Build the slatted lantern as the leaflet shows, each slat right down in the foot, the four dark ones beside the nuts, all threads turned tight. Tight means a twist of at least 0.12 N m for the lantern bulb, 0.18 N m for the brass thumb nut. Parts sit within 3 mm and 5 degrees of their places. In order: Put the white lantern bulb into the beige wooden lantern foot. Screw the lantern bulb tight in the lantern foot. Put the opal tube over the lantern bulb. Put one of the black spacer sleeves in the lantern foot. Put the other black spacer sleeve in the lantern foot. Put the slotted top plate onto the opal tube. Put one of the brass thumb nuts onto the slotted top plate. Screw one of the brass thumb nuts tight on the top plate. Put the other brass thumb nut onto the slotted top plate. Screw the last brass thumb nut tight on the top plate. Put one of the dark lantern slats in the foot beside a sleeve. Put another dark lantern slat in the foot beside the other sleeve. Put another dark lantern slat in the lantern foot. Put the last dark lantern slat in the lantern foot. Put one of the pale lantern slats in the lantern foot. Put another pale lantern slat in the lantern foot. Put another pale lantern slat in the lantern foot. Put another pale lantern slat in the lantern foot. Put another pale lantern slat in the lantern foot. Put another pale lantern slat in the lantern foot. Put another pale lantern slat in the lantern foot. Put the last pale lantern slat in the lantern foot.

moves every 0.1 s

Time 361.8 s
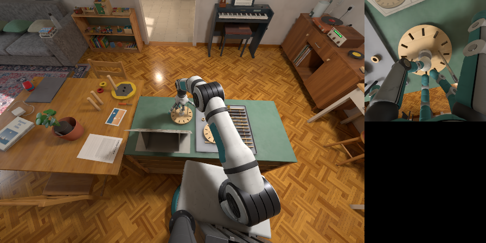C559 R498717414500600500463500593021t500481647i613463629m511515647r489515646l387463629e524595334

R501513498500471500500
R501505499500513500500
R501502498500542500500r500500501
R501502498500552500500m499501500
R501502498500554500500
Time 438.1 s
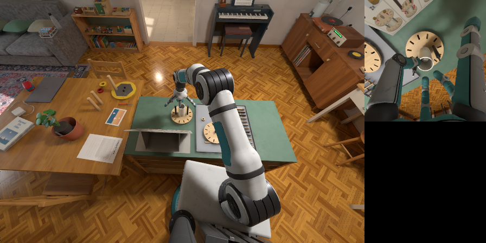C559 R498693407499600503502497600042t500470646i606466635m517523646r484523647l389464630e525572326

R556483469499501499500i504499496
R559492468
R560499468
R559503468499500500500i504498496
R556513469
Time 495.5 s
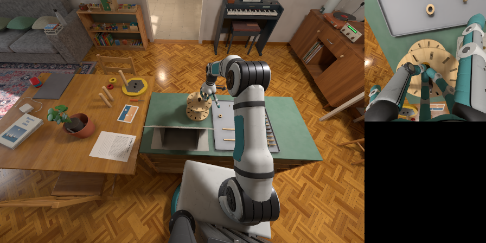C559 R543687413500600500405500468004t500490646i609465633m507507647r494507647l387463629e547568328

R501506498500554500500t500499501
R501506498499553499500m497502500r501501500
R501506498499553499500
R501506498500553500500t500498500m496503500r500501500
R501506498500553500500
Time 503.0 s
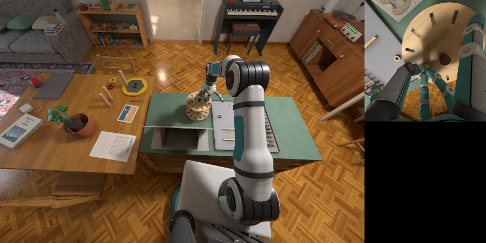C559 R543687413500600500510500600003t500490646i609465632m506507646r493507646l387463629e547568328

R501507498500553500500m496505501
R501507498500553500500r502501500
R501508498500553500500m496506501r503502500
R500508498500554500500
R500509498500554500500
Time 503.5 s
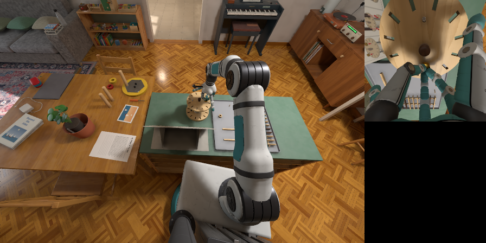C559 R543687413500600500588500548003t500491646i609465632m505507646r492508646l387463629e547568328

R501509498500553500500m498504501
R501509497500553500500m500502501r504502501
R501510497500553501500m500501501
R500510497499554501500t500497502r502501501
R500511497499554500500m499503501r500501501
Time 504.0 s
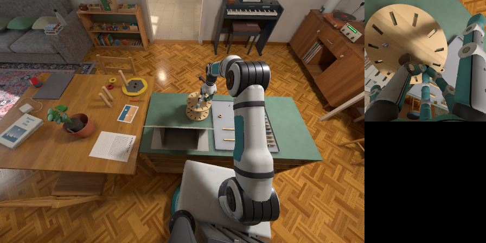C559 R543687413500600500589500454003t500491646i609465632m508505646r496508646l387463629e547568328

R500511497499553500500
R500512497500553500500m497505501r498500501
R500512497500553500500t500496502m497505501
R500512497499538500500m496506501r496499501
R500512497499517500500t500495503m497507502r494499502
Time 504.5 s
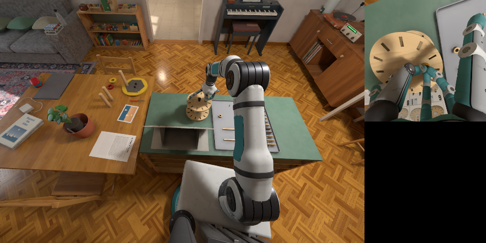C559 R543687413500600500528500404003t500492645i609464632m510504645r499509645l387463629e547568329

Rt500494503r493499502
Rm498504501r492499502
Rm499503501
R500502497t500493504r491499503
R500489497t500492504m498504502r490499503
R500480498m497503501r493500502
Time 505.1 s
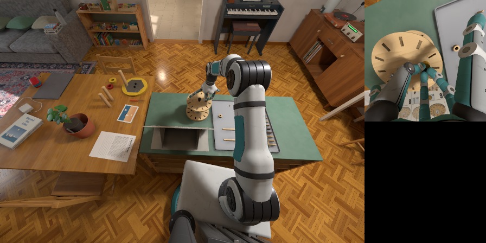C559 R543685412500600500527500404009t500486649i609464632m509507647r490508648l387463629e547567326

R501478498t500500499r501500500
R501486497t500504498m498501500r504500499
R501494498t500505498r505500499
Rm499500500
Rr502500499
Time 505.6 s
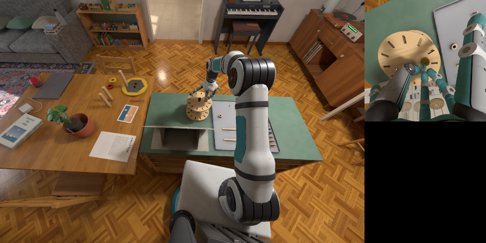C559 R543680412500600500526499404005t500490647i610464632m507508647r493508647l387463629e547564325

R501499499t500498500i503499497m500501500r500502500l499500498
Rl504501503
Ri492502506r500501500l508502506
Rl508502506
Ri492502506l508503506
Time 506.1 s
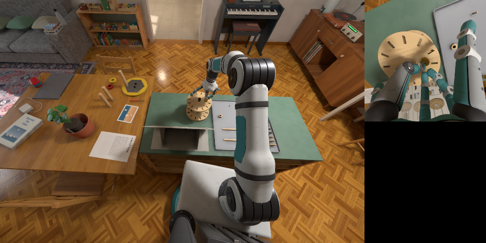C559 R543680412500600500526499404008t500488647i600467640m507509647r492509647l395465634e547564325

Ri492503505l508503506
Ri492503505l508503505
Ri492503505l508503505
Ri492503504l508503505
Ri491503504l509503504
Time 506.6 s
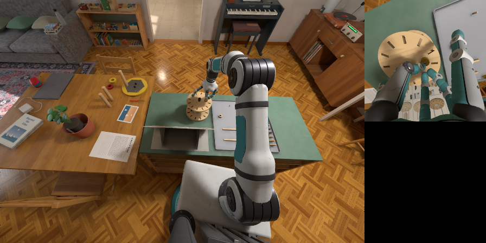C559 R543680412500600500526499404008t500488647i586472648m507509647r492509647l406470642e547564325

Ri491503504l509503504
Ri491503503l509503504
Ri491503503l509503504
Ri491503503l509503503
R501499499500490501500i491503502l509503503
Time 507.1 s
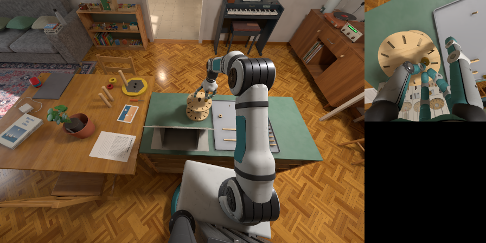C559 R543680412500600499528499404008t500488647i573476653m507509647r492509647l419474647e547564325

R501498500501475501500i491503502l509503503
R501498501501467500500i490503502l509503502
R501498500501465500500i490503502l509503502
R500499499500465500500i490503501l509503502
R501499498500465500500i490503501l509503501
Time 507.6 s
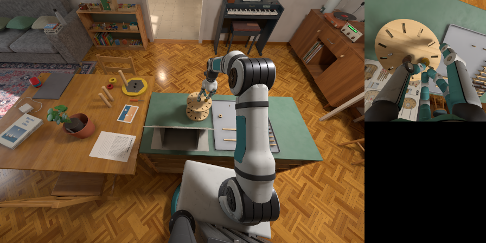C559 R543680412500600500579500438008t500488647i558481656m507509647r492509647l432478650e547564325

R501499499500465500500i490503501l509503501
R501499499500465500500i490503500l509503501
R501499499500464500500i490503500l507502501
R501499498500464500500i490503500l507502501
R501499498500465500500i491503499l507502501
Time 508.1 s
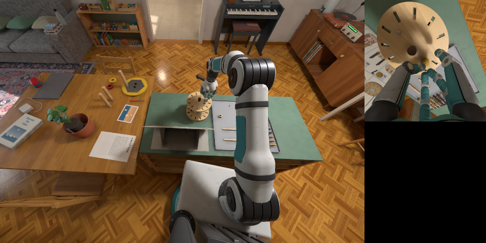C559 R543680412500600500600500500008t500488647i544485656m507509647r492509647l443482652e547564325

R500499499500465501500i491503499l507502501
R500499499500465501500i491503499l507502501
R501499499501465500500i491503498l507502500
R501499499501465500500i491503498r501500499l507502500
R501499499500465500500i491503498l507502500
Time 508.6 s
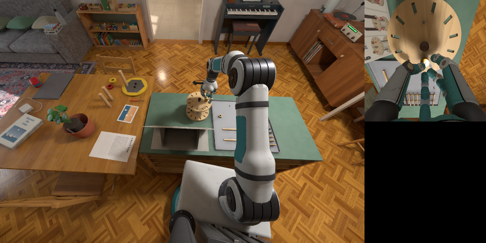C559 R543680412500600500579500562008t500487647i531490654m507509647r492509647l453485652e547564325

R501499499500465500500i491503498l506502500
R501499498500464500500i491503497l506502500
R501498498500464500500i491503497l506502500
R501498499500465500500i491503497l506502500
R501500499500465500500i491503496l506502500
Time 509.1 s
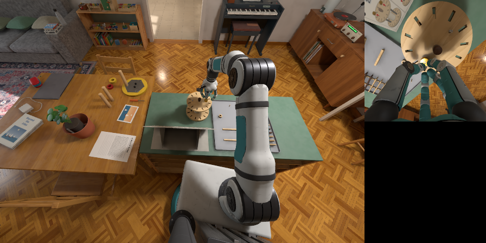C559 R543680412500600500524500597008t500487647i518494650m507509647r492509647l462487652e547564325

R501501499500465500500i493503497l507502499
R500502499501465500500i495502497l507503499
R500503498501465500500l507503499
R501503498500465500500l506502499
R501503499500464500500l506502499
